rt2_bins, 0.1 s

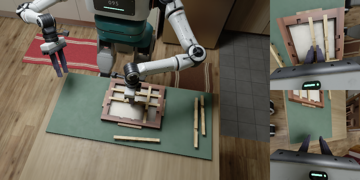R 426 -206 152, 46 27 -85, 89 -16 43, 40. L 445 156 44, 0 0 -100, -100 -5 0, 13. Base. Camera 1028 302 1132, -51 -11 -85, -22 97 0

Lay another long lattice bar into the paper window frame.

0 128 128 128 128 128 128 176 128 128 129 128 128 128 192 128 128 128
